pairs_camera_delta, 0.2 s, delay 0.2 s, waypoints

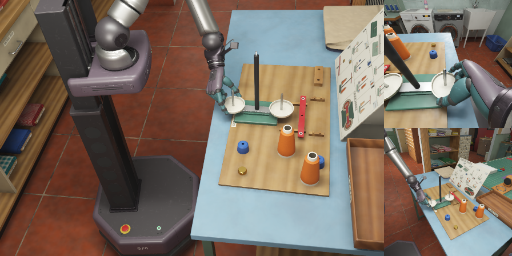R 142 -88 1622, 57 75 33, -53 65 -55, 55, tips 16 -1 125, 15 92 125, 6 45 62, -11 42 56, -22 42 51. Base. Camera 1186, -11 -68 -73

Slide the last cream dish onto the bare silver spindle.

position x=+0 y=+0 z=+0 grip=+10 thumb thumb_x=+0 thumb_y=-9 thumb_z=+0 index index_x=+0 index_y=+9 index_z=+0 middle middle_x=+0 middle_y=-1 middle_z=+2 ring ring_x=+0 ring_y=+0 ring_z=+0 little little_x=+1 little_y=-1 little_z=+1 | base forward=+0 left=+0 turn_left=+0.0
